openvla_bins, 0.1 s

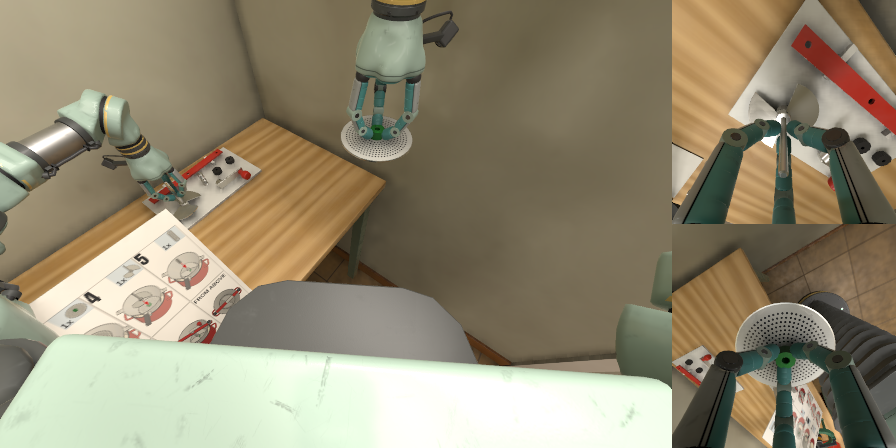R 69 -160 395, 0 55 84, -6 84 -54, 16, tips 0 -14 146, 14 8 146, -15 9 146. L -457 -88 673, 0 54 84, -55 -70 45, 9, tips 0 12 147, 11 -6 147, -11 -6 147. Base. Head 4 57. Camera 596, 0 -54 -84

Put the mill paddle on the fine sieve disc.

128 128 128 128 128 128 2 128 128 128 128 128 128 128 128 128 128 128 128 128 128 128 0 128 127 128 128 128 128 128 128 128 128 128 128 128 128
